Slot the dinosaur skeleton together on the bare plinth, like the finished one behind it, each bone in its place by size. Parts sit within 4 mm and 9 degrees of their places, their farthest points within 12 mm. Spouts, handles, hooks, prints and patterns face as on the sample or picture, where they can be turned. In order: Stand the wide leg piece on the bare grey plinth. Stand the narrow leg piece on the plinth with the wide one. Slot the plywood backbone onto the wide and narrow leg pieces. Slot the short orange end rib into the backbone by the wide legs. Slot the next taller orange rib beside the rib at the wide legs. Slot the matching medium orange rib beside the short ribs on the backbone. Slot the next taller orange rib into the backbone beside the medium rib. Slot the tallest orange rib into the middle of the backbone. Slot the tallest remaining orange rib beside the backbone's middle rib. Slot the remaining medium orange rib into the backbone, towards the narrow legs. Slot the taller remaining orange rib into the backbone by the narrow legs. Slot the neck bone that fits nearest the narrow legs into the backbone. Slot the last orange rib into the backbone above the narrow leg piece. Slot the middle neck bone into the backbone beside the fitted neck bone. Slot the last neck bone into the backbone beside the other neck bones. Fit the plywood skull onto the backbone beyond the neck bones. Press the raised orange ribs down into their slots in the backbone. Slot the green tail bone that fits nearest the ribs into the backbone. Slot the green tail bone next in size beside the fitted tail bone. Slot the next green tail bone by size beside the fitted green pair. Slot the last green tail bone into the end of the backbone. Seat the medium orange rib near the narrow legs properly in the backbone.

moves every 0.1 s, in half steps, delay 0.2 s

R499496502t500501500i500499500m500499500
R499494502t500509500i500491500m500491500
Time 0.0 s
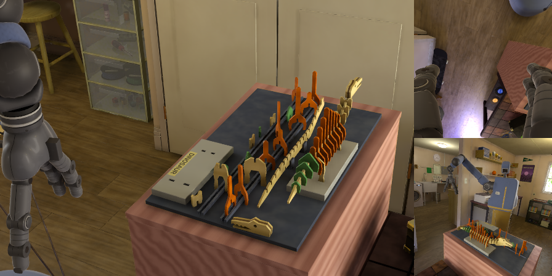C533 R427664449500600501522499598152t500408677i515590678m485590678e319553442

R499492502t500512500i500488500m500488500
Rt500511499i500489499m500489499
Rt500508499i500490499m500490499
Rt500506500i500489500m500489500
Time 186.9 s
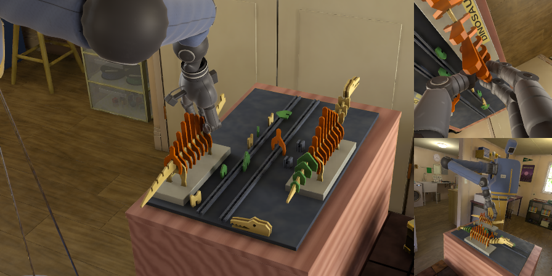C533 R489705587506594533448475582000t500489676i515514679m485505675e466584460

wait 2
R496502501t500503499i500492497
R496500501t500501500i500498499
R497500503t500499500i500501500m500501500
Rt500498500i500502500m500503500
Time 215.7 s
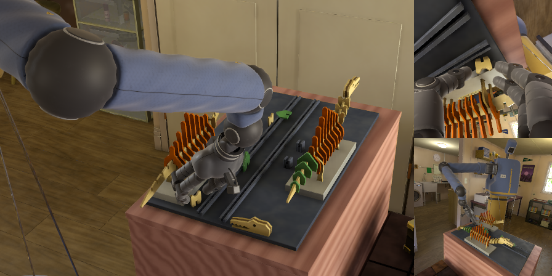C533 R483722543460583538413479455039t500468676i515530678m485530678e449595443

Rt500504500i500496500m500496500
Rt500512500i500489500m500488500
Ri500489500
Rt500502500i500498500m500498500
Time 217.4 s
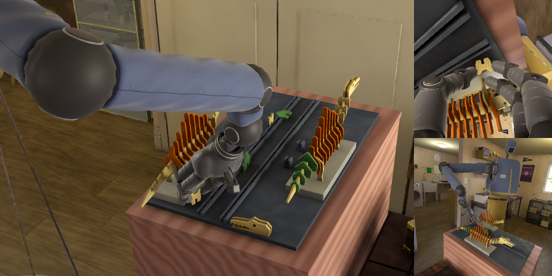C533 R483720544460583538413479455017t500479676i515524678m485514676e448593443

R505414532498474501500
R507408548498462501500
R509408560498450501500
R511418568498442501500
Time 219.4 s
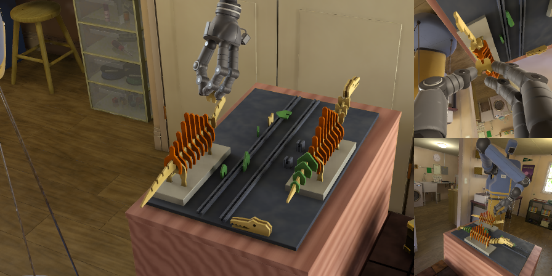C533 R493687599475584451564477427017t500479676i515524678m485514676e495544561

R499528504
R498516501
hold
R497498503
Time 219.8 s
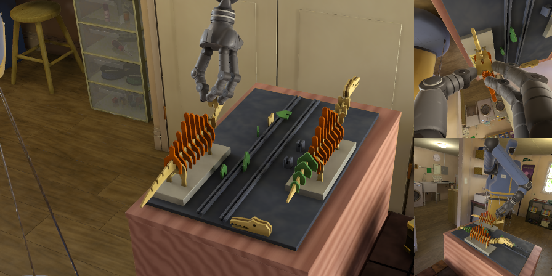C533 R494694602480584449570477433017t500479676i515524678m485514676e494546567

hold
hold
R496502501501498502500i500488497
R498506501501496502500
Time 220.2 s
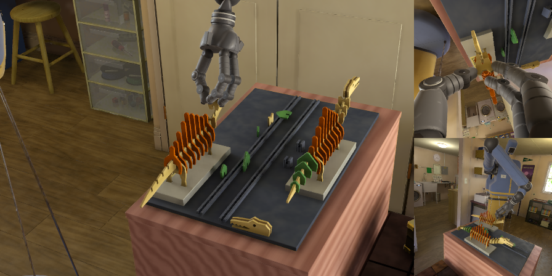C533 R494694602480584450570477433017t500479676i515524678m485514676e495546567

R498508501
R496506501
R496506501
R498506501
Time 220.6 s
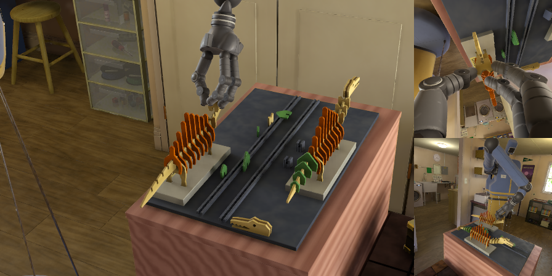C533 R493696602480584450572478434017t500479676i515524679m485514676e495547568

hold
hold
hold
R496502501503500497500
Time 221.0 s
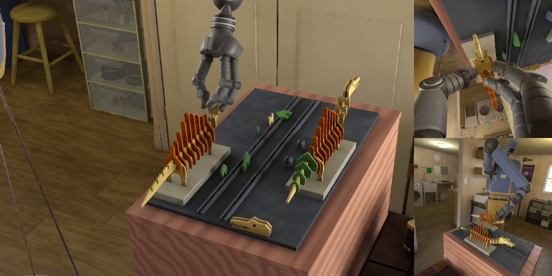C533 R494698602480584450572478434017t500479676i515524679m485514676e495548568

R496508501505500495500
hold
R499500502501500498500
hold
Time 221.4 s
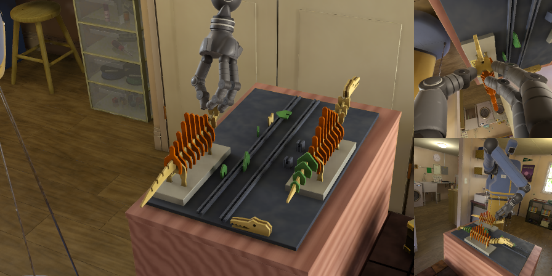C533 R493699602482585451571477433017t500479676i515524679m485514676e495548566

hold
R496500501504500499500
R498504499507500496500
R498504499
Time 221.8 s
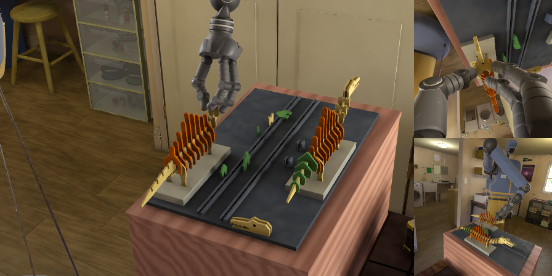C533 R494699602482586452571477433017t500479676i515524679m485514676e495548565

R498504501
hold
hold
R496500501
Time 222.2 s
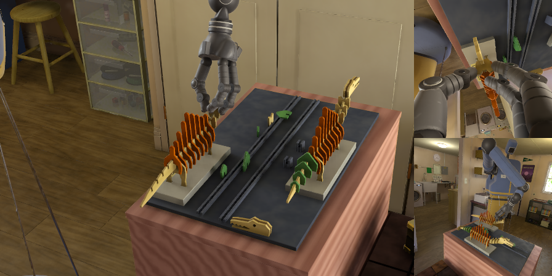C533 R494700602484587454570478433017t500479676i515524679m485514676e496549563

hold
hold
R498500501504500499500
R498502501508500498500
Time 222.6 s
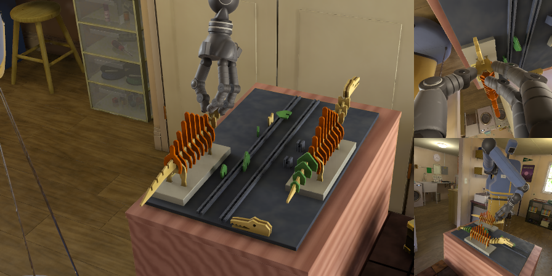C533 R494700602484587454570478433017t500479676i515524679m485514676e496549563

hold
hold
hold
hold
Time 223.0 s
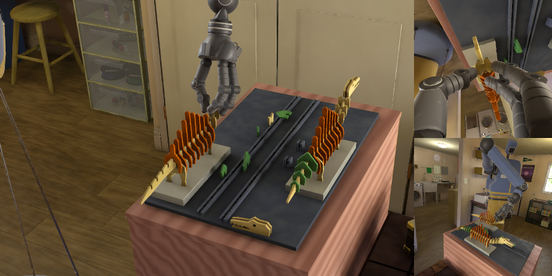C533 R494701602485589457570480432017t500479676i515524679m485514676e496549559

Rt500504499i500491497
Rt500501500i500497499
Rt500499500i500501500m500501500
Rt500498500i500502500m500502500
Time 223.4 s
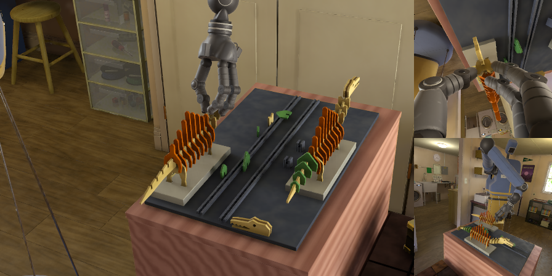C533 R494701602484589457570480432018t500479676i515524679m485514676e496549559

Rt500497500i500503500m500504500
Rt500496500i500504500m500505500
Ri500502500m500506501
Ri500500499m500507502
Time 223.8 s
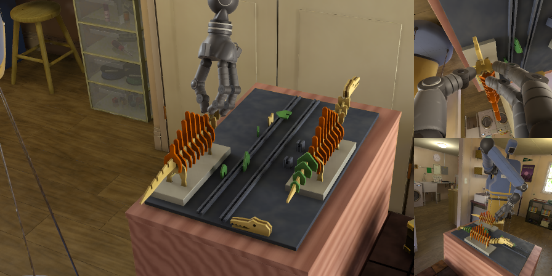C533 R494701602484589457570480432024t500476677i515527679m485517676e496549559

Ri500498499m500506501
Rm500504501
Rt500499500
hold
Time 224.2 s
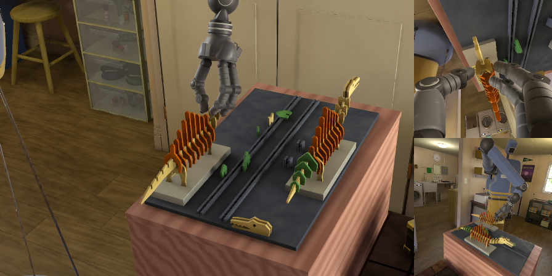C533 R494701602484589457570480432030t500473677i515527678m485524678e496549559

R496496501m500501500
R496490501
R498480501499502498500
R498466501501506498500
R498454499501512496500t500496500i500504500m500505500
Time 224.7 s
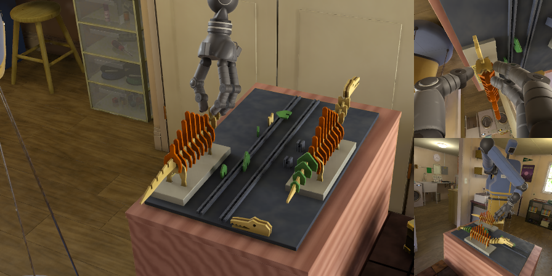C533 R494699601485589457570479431031t500472677i515527678m485526678e496547559

R496454495502520493500t500487500i500512500m500513500
R496460493504528491500t500485500i500515500m500515500
R495476489503534489500
R496488487503540487500
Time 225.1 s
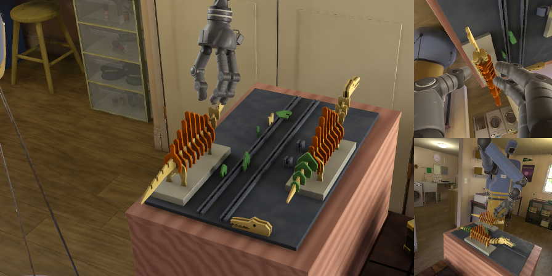C533 R493690600483591462558477422052t500461677i515537678m485536678e494542550

R496494487500544485500e499508452
R494498487498544486500m500501500e499508459
R493498490498544484500
R494496487498544484500
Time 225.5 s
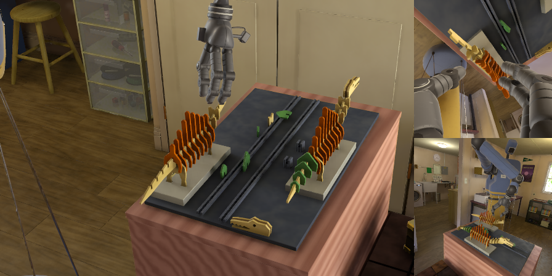C533 R493689597482593468527473408063t500457677i515542678m485541678e494543539

R494496487496542485500
R494498487494542485500
R493498491492538488500
R496498493493532491500
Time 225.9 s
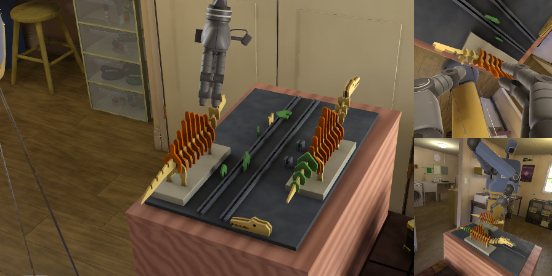C533 R492689594483594471492469405063t500457677i515542678m485542678e494545531

R496502495496524493500
R496506495496516495500
R495510497497510497500
R496512501
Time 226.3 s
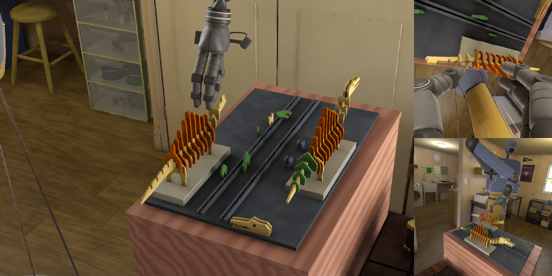C533 R492690593483594470472466410063t500457677i515542678m485542678e494547529

Re502502508
hold
hold
R498498501
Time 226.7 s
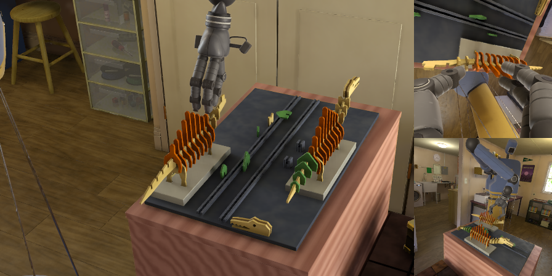C533 R492692593483594470470466411063t500457677i515542678m485542678e494547530

R498498501
hold
R496502501
R498510501501498498500
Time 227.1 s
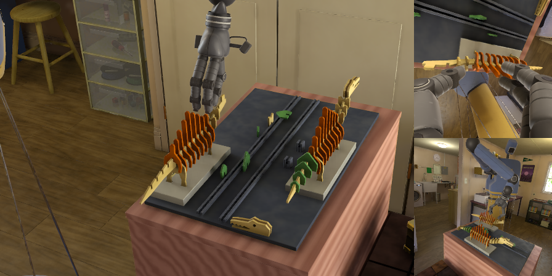C533 R492692592483594470470466411063t500457677i515542678m485542678e494547530

R498512499509498495500t500502500i500498500m500499500
R495510495516498491500t500505499i500496499m500496499
R495506495514498492500t500509499i500493499m500493499
R496506501505500496500t500500501i500500501m500499501
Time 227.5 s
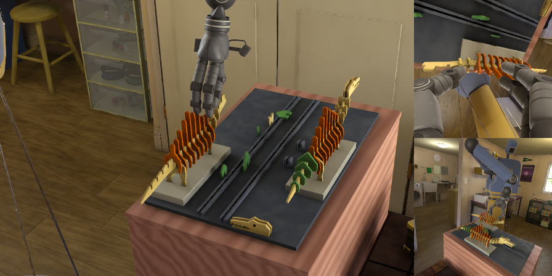C533 R492694592486596476471473408060t500458676i515540678m485541677e493549524

R499510504496500501500t500497501i500502501
R502512506493498504500m500500502
R499510504495498504500t500496500i500503500m500501502
R498510499494500502500m500500502
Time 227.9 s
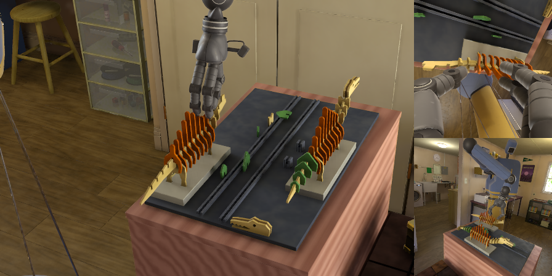C533 R492695592485595474472471409059t500460677i515540678m485542677e494549527

R497510497494500502500t500496500
R498510499494498502500t500496500m500498502
Rm500497501
Rm500496501
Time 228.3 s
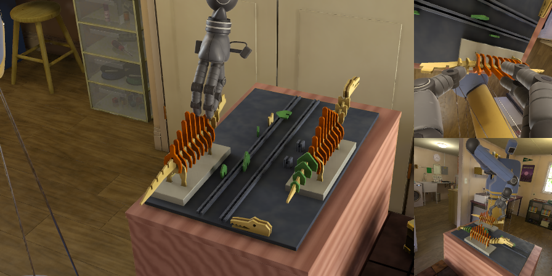C533 R492695592483594469473466410063t500458676i515542678m485544679e495550532

hold
Rt500496501m500496500
Rt500495501m500495500
R496510499
R496512499505500496500
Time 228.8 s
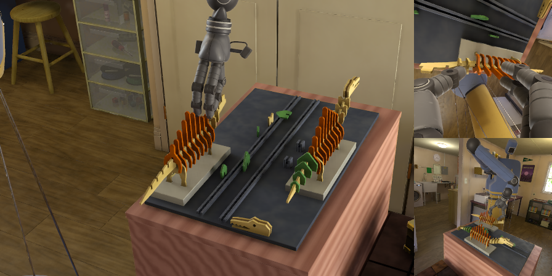C533 R492695592483594469473465410062t500458676i515542678m485543678e495550532

R495512497m500495500
R495512497503500497500
Rt500495501
hold
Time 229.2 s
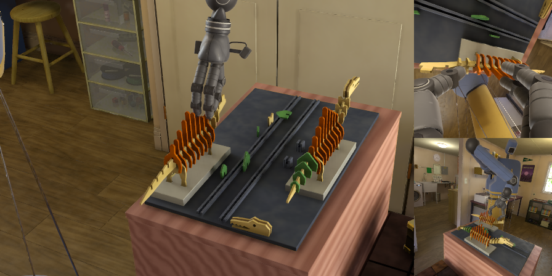C533 R492695592484594471473467409063t500457676i515542678m485543678e495550530

Rm500494501
R496514499505500496500
R496516499509500493500
R496516499509500493500
R496516499t500495501m500493502
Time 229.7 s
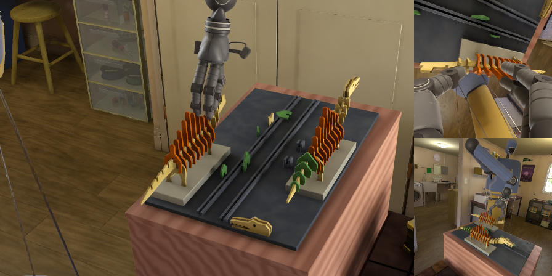C533 R492695592485595472472469409064t500457677i515542678m485544677e494550528

Rm500492502
hold
Rm500491502
R496512499
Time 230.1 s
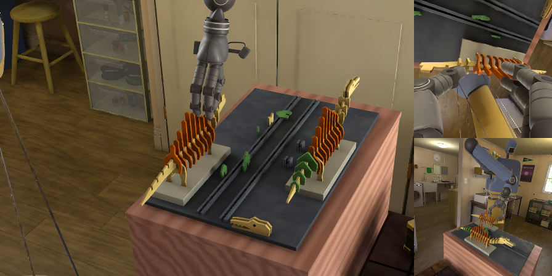C533 R492695592485595473472470409064t500457677i515542678m485545677e494550527

R496502499t500494501m500490502
R496494501
R496488501t500496500m500492501
R499482502
R502478506504502499500t500502499m500498500
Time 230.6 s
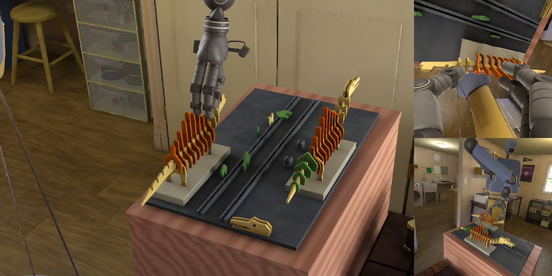C533 R492694592486595474472470409065t500453678i515542678m485538679e494549526

R515478517505506505500t500509499i500491500m500497499
R533484528507514509500t500512500i500488500m500499499e501502504
R554492545508522514500t500512500i500488500m500500499e508518512
R574496562512530521500t500511500i500494500e514540519
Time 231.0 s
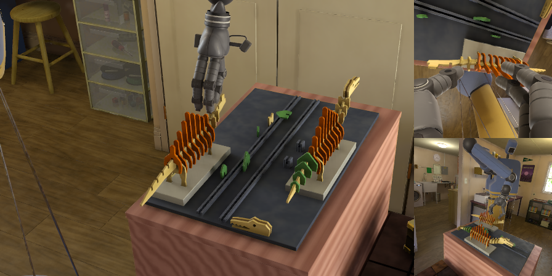C533 R494690594483596477470473409056t500457677i515538678m485534679e493547524

R587502571517536524500t500506500i500496500e517556524
R596508577519538524500t500501500m500498500e519566530
R594524575521538523500t500503499i500496499m500494499e520582534
R587542573522536521500t500502500i500499500m500495500e519592538
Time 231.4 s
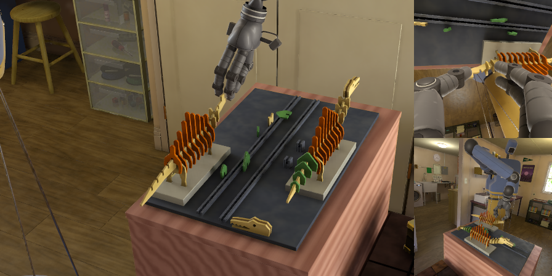C533 R511690608463593493453475416040t500469677i515529678m485535678e497558530

R571560559519532515500t500501500m500499500
R552574546515524510500t500503500i500499500m500499500
R533580530512516505500t500501500i500501500m500498500
R515570517506508500500t500499500
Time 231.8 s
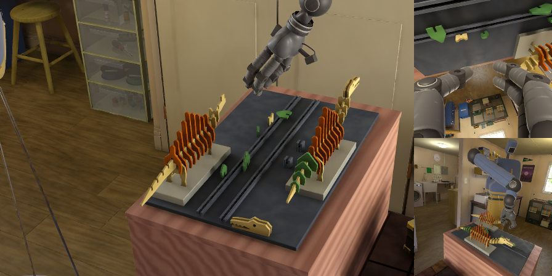C533 R529701624450585516436477426036t500471677i515527678m485530678e500577539

R502552508t500499500m500498500
R496534501501502498500t500499500
R496516499
R496504501
